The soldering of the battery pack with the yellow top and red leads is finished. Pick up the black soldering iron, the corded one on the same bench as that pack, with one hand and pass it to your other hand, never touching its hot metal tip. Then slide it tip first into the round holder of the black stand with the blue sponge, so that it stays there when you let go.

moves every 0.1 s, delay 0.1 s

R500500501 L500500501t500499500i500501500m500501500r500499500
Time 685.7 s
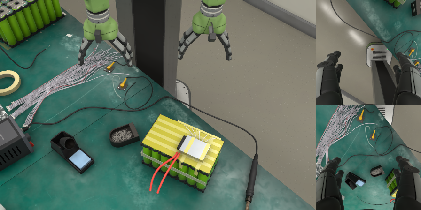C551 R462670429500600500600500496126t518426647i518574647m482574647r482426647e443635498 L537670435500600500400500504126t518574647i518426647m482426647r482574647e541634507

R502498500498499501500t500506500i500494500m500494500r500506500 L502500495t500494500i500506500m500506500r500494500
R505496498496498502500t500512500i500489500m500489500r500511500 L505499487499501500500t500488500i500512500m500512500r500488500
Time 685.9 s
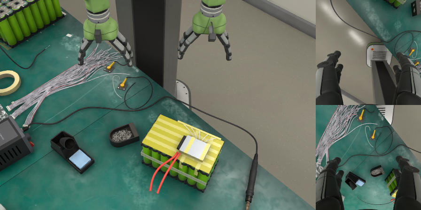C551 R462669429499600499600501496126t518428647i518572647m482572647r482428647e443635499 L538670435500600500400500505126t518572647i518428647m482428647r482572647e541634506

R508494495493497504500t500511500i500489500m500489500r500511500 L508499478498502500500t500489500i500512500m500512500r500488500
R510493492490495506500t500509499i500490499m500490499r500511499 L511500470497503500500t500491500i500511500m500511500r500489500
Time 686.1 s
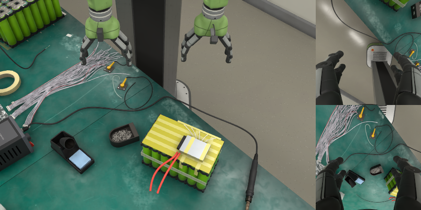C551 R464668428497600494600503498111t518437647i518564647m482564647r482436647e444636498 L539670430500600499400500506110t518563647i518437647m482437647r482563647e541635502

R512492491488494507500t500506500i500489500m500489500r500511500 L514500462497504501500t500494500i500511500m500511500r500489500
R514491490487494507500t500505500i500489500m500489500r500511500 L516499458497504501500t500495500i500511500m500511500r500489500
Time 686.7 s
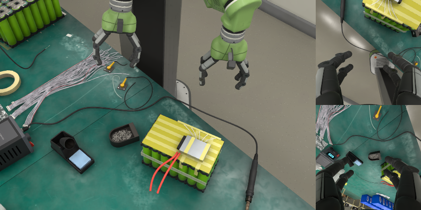C551 R472662420483592464597522509079t518449647i518544647m482544647r482456647e446642498 L549670402498600494401499515079t518551647i518456647m482456647r482544647e543636477

R514490491486493508500t500508500i500488500m500488500r500512500 L517501456495504500500t500491500i500505500m500505500r500495500
R514490491486493508500t500509500i500488500m500488500r500512500 L517502456495504500500t500491500i500505500m500505500r500495500
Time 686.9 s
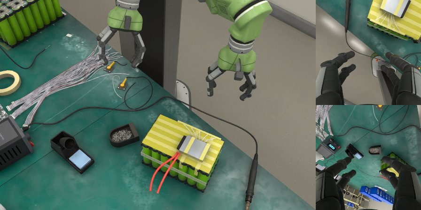C551 R475660417479586454595529511067t518454647i518537647m482537647r482463647e446644498 L552671393497600492402499518067t518545647i518462647m482462647r482538647e545635469

R515490490485493507500t500509500i500488500m500488500r500512500 L516503455495504500500t500492500i500504500m500504500r500496500
R514491490485493507500t500511500i500495500m500495500r500505500 L516505455495504501500t500500499i500502500m500502500r500498500
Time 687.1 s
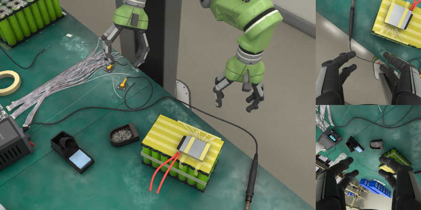C551 R478658415477580444592536513054t518460647i518530647m482530647r482470647e447646499 L556672383497599489402499521060t518540647i518464647m482464647r482536647e547635461

R514491490486493508500t500512500i500494500m500494500r500505500 L516506456495505501500t500493499i500513498m500513498r500487498
R514490490486493508500t500512500 L516507456494505500500t500497500i500501500m500501500r500499500
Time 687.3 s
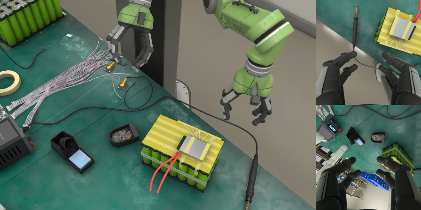C551 R481656412475572435589543513044t518467647i518527647m482527647r482473647e447647499 L559673373495599487403498524057t518539646i518467647m482467647r482533647e549634454

R514490490485493508500t500503499i500492498m500492498r500508498 L516510457494505500500t500495500
R513491491485493508500t500511497i500481494m500481494r500520494 L515514458494505500500
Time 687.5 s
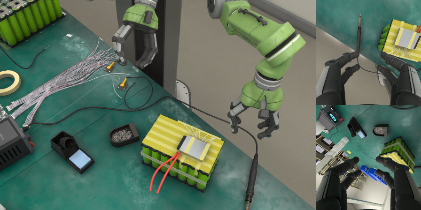C551 R484653409475563427586550513035t518473647i518524647m482524647r482476647e448649499 L562675363494599484404499528051t518535646i518468647m482468647r482532647e551632447

R512492492487493507500t500502499i500498499m500498499r500502499 L514516462494505500500i500498500m500498500r500502500
R511493492489494506500t500509498i500492498m500492498r500508498 L511517469495505500500
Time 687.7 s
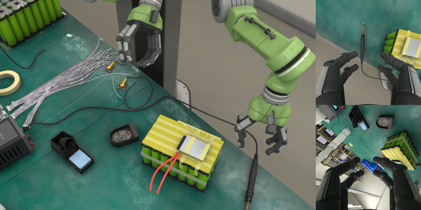C551 R487651407475554420582556512021t518478645i518514644m482514644r482486644e448651499 L565679354493598481405499531052t518535646i518466647m482466647r482534647e554631441

R509494494491495505500t500498502i500510503m500510503r500489503 L507516478496503500500
R506495496493496503500 L505515486
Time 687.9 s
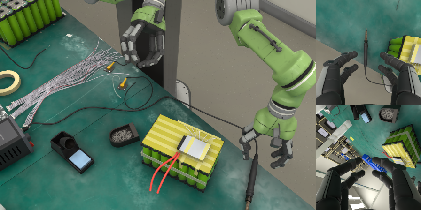C551 R490650405476548415579560511020t518479645i518516644m482516644r482484644e448652499 L567683349492598480406499534052t518534646i518466647m482466647r482534647e555629437

R502497499495498502500 L502510493
Ri500504501m500504501
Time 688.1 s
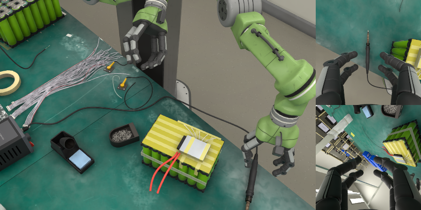C551 R491649404477544413578562510031t518476647i518523646m482523646r482477646e447652500 L568685347492597479406499534052t518534646i518466647m482466647r482534647e555629436

hold
hold
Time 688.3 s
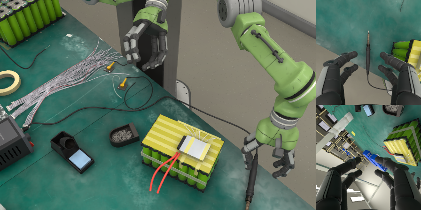C551 R490649404477543413578562510032t518476647i518524647m482524647r482476646e447652500 L568685347492597478406500534052t518534646i518466647m482466647r482534647e555629436

hold
hold
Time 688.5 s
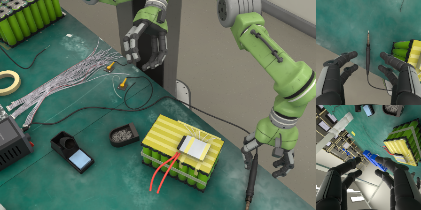C551 R490649404477544413578562510032t518476647i518524647m482524647r482475646e447652500 L568685347492597478406500534052t518534646i518466647m482466647r482534647e555629436

hold
R498499501
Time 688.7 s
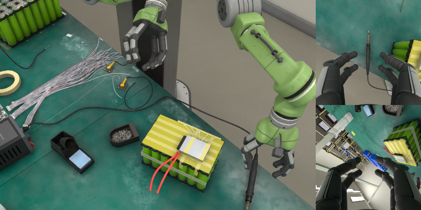C551 R490649404477544413578562510032t518476647i518524647m482524647r482475646e447652500 L568685347492597478406500534052t518534646i518466647m482466647r482534647e555629436

L499498502
hold
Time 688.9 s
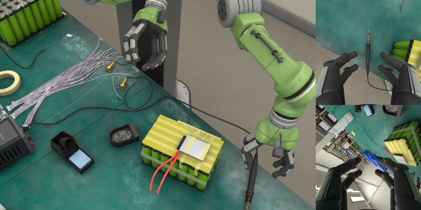C551 R490649404477544413578562510032t518476647i518524647m482524647r482475646e447652500 L568685347492597478406500534052t518534646i518466647m482466647r482534647e555629436

hold
hold
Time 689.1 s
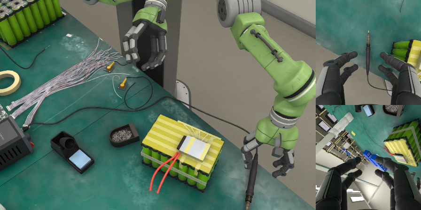C551 R490649404477544413578562510032t518476647i518524647m482524647r482475646e447652500 L568685347492597478406500534052t518534646i518466647m482466647r482534647e555629436

R499502501 L499502501
R499508501e500510500 L499508501e500509499
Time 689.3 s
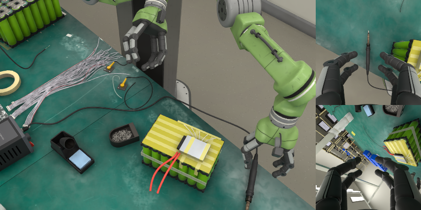C551 R490650404477544413578562510032t518476647i518524647m482524647r482475646e447653500 L568686347492597478406500534052t518534646i518466647m482466647r482534647e555629436

R499516501e500519500 L499516501e500519499
R499523501e501527499 L499523501e500526499
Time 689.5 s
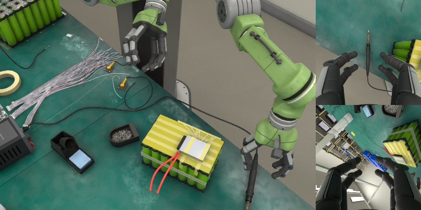C551 R490653404477544413578562510032t518476647i518524647m482524647r482475646e447656500 L568689347492597478406500534052t518534646i518466647m482466647r482534647e555634436

R499526501e500528500 L499526501e500527499
R499528501e499527500 L499527501e500526499
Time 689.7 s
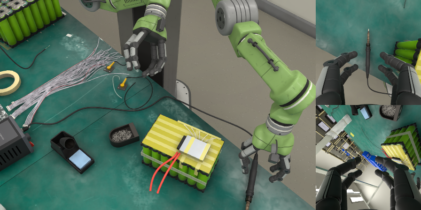C551 R490659404477544413578562510032t518476647i518524647m482524647r482475646e447662500 L568695347492597478406500534052t518534646i518466647m482466647r482534647e555640436

R500527501e499525500 L499525501e500524499
R500522501e500523500 L499521501e500522499
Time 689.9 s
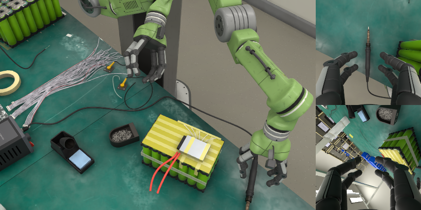C551 R490665404477544413578562510032t518476647i518524647m482524647r482475646e447668500 L568701347492597478406500534052t518534646i518466647m482466647r482534647e555645436

R499514501e501519499 L499515501e500518499
R499506501e501511499 Le500509499
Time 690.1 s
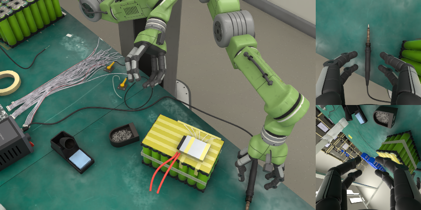C551 R490669404477544413578562510032t518476647i518524647m482524647r482475646e447672500 L568705347492597478406500534052t518534646i518466647m482466647r482534647e555649436

hold
hold
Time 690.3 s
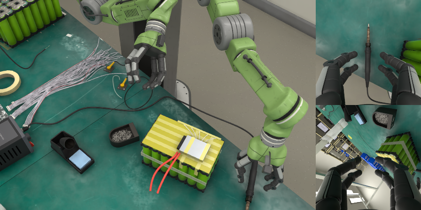C551 R490669404477543413578562510032t518476647i518524647m482524647r482475646e447673500 L568705347492597478406500534052t518534646i518466647m482466647r482534647e555650436

L500500502
hold
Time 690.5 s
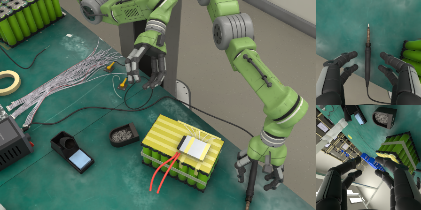C551 R490669404477544413578562510032t518476647i518524647m482524647r482475646e447673500 L568705347492597478406500534052t518534646i518466647m482466647r482534647e555650436

L499501501t500498500i500502500m500502500r500498500
L500508501t500493500i500508500m500508500r500492500
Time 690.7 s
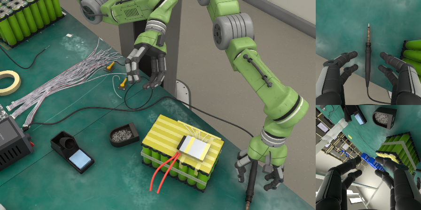C551 R490669404477544413578562510032t518476647i518524647m482524647r482475646e447673500 L568705347492597478406500534052t518534646i518466647m482466647r482534647e555650436

L500517502t500488500i500512500m500512500r500488500
L500521502t500492500i500508500m500508500r500492500
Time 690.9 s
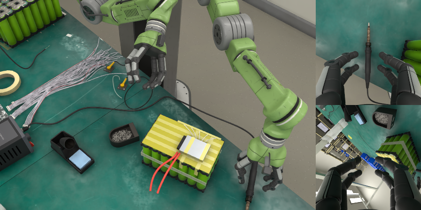C551 R490669404477544413578562510032t518476647i518524647m482524647r482475646e447673500 L568709347492597478406500534040t518528646i518472647m482472647r482528647e555651436

L500522502t500494499i500510498m500510498r500490498
L500517501t500499500i500502500m500502500r500498500
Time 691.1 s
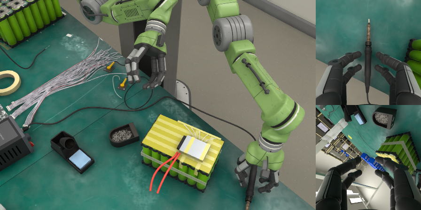C551 R490669404477544413578562510032t518476647i518524647m482524647r482475646e447673500 L568714347492597478406500534031t518524646i518477646m482477646r482523646e555652436

L499512501t500497500i500505499m500505499r500495499
L499505501t500488496i500516494m500516494r500484494
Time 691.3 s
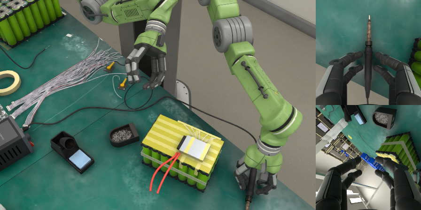C551 R490669404477544413578562510032t518476647i518524647m482524647r482475646e447673500 L568717347492597478406500534028t518523646i518479646m482479646r482521646e555653436

Lt500500501i500501500m500500501r500500501
Lt500502501i500496502m500496502
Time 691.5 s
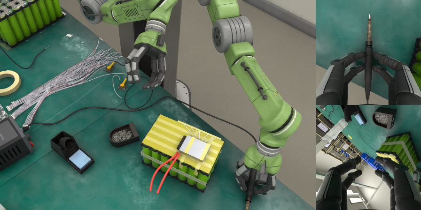C551 R490669404477544413578562510032t518476647i518524647m482524647r482475646e447673500 L568717347492597478406500534017t518518645i518485644m482484644r482516644e555653436

Lt500501501i500499501m500499501r500501501
Lt500489496i500516495m500515495r500485495
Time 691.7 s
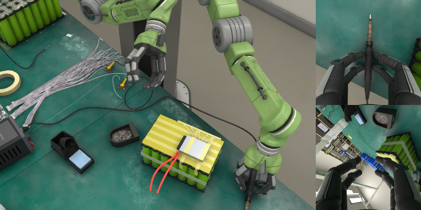C551 R490669404477544413578562510032t518476647i518524647m482524647r482475646e447673500 L568717347492597478406500534024t518521646i518481646m482483645r482518645e555653436

Lt500479491i500529486m500527487r500473487
Lt500480491i500528486m500528486r500471486
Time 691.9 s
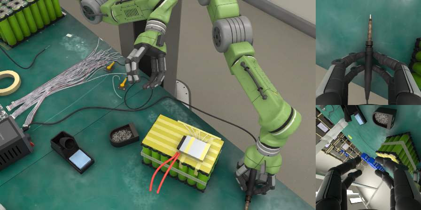C551 R490669404477544413578562510032t518476647i518524647m482524647r482475646e447673500 L568717347492597478406500534015t518517645i518486645m482486645r482516645e555653436

Li500527485m500528485r500471485
Lt500480491i500528485m500529484r500469484
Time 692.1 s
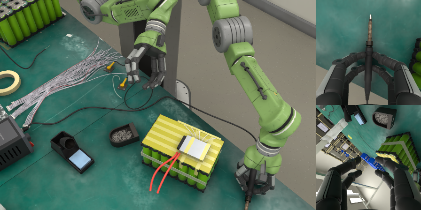C551 R490669404477544413578562510032t518476647i518524647m482524647r482475646e447673500 L568717347492597478406500534014t518516645i518487644m482486645r482515645e555653436

Lt500480490i500529484m500530483r500469483
hold
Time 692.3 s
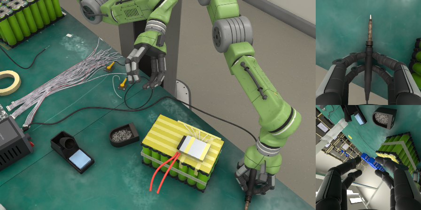C551 R490669404477544413578562510032t518476647i518524647m482524647r482475646e447673500 L568717347492597478406500534013t518516645i518487644m482486645r482515645e555653436

hold
hold
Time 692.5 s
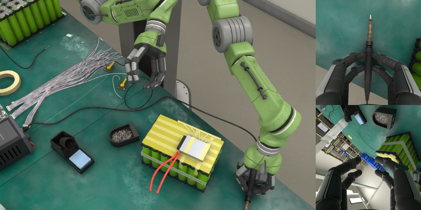C551 R490669404477544413578562510032t518476647i518524647m482524647r482475646e447673500 L568717347492597478406500534013t519516645i518487644m482486645r482515645e555653436

R502498499497498501500 L500491502
R505496497494497503500 L500479503
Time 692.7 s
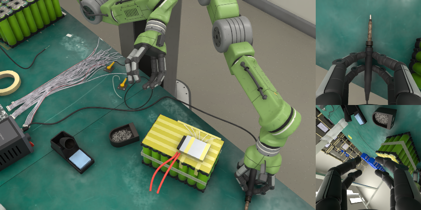C551 R490669404477542412577562510032t518476647i518524647m482524647r482475646e447673500 L568716347492597478406500534013t519516645i518487644m482486645r482515645e555653437

R508494494491496505500 L499466504
R510493493489495506500 L497457506500501499500
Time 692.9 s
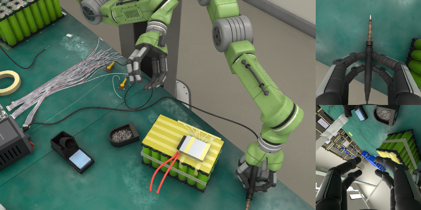C551 R492668402478536409575566508032t518476647i518524647m482524647r482475646e447674500 L568709348492597478406500534013t519516645i518487644m482486645r482515645e555652437

R511492491487494507500 L494451507500505497500
R512491490486493507500 L490446507500509496500
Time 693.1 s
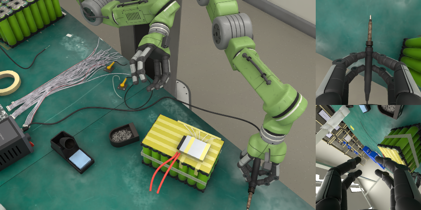C551 R495666400480526406571570505032t518476647i518524647m482524647r482475646e447675500 L567699349493597477407502536013t519516645i518487644m482486645r482515645e554650438

R513491490486492508500 L486446507500511495500e493483497
R513491489485492508500 L482447507501512495500e491482496
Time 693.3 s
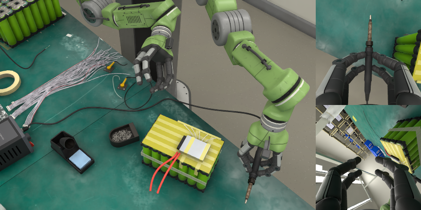C551 R498663397484516402566575501032t518476647i518524647m482524647r482475646e447676500 L565688351495597477410505544013t519516645i518487644m482486645r482515645e553646438

R513491489485492508500 L479447508501512494500e489480496
R512491489485493508500 L475448508500513494500e487478496
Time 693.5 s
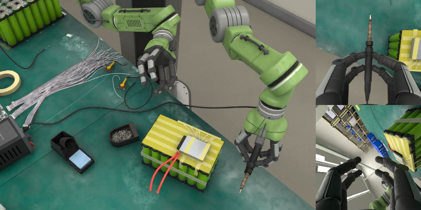C551 R501661394489504401561579497032t518476647i518524647m482524647r482475646e447678500 L561677352497597478415509551013t519515645i518487644m482486645r482515645e551643438

R513490489485493507500 L471451508500513494500e485477497
R513491489486492507500 L468454508501513494500e483476496
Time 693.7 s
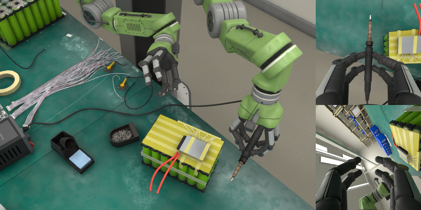C551 R504659392494493400557582491032t518476647i518524647m482524647r482475646e447678500 L555667354499597477420513559013t519515645i518487644m482486645r482515645e548638438

R512491489486492508500 L465456508501513494500
R512491489485493508500 L461459507500514494500e479471499
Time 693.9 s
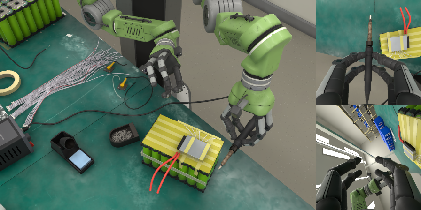C551 R507657389501483401553584486032t518476647i518524647m482524647r482475646e448679499 L548658355502597477427517566013t519515645i518487644m482486645r482515645e544634437

R513490489485493508500 L457462506500514494500e477467503
R513490489486492508500 L454466505500514493500e476466504
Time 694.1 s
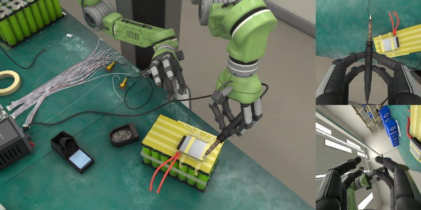C551 R510654386507472404548585479032t518476647i518524647m482524647r482475646e449680498 L540650357504597477435520573013t519515645i518487644m482486645r482515645e539627438

R513491489486492508500 L451472504500515493500e474468505
R512491489486493508500e504506494 L450479503500515493500e474477501
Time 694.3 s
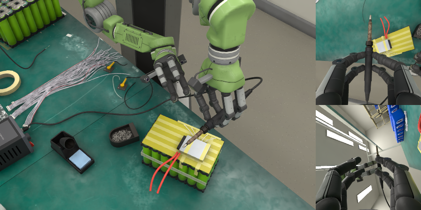C551 R513652384514463408545585473032t518476647i518524647m482524647r482475646e450681496 L529644357506597476444524580013t519515645i518487644m482486645r482515645e533620440

R511492489487494507500e507505488 L454485500500514494500
R510493491489494506500 L460491498500512495500
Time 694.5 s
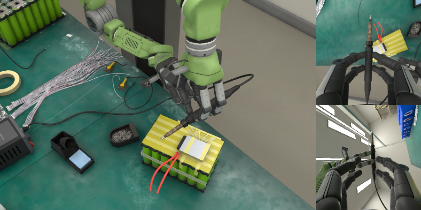C551 R516650381520456413541585466032t518476647i518524647m482524647r482475646e451682493 L519641357509596475454526585013t519515645i518487644m482486645r482515645e528617439

R507495494492495504500 L470497498500509496500
R505494496494497503500 L479498499499507497500
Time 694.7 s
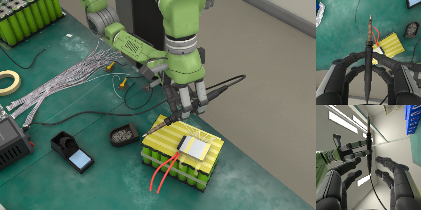C551 R518649379525451416539584463032t518476647i518524647m482524647r482475646e452683491 L512640357510596474461527588013t519515645i518487644m482486645r482515645e524616439

L489500501
L496499502
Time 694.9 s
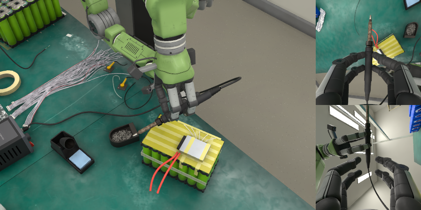C551 R519649379527449418538584461032t518476647i518524647m482524647r482475646e453683490 L510640356510596474465528589013t519516645i518487644m482486645r482515645e522617438

hold
R500499501 L500499501t500481491i500528485m500531482r500468482
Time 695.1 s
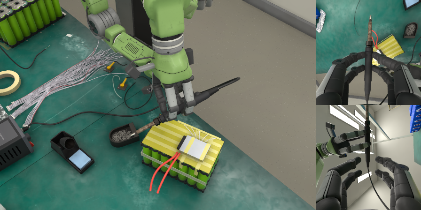C551 R519649379527449418538584461032t518476647i518524647m482524647r482475646e453683490 L509640357510596473464529589013t519516645i518487644m482486645r482515645e522617439

hold
hold
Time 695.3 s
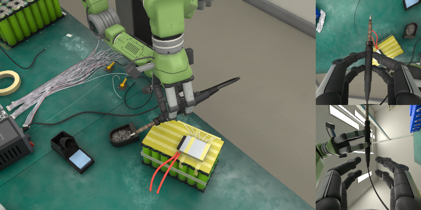C551 R519649379527449418538584461032t518476647i518524647m482524647r482475646e453683490 L509640356510596473464528589013t519516645i518487644m482486645r482515645e522617438

hold
R501499502 L501499502
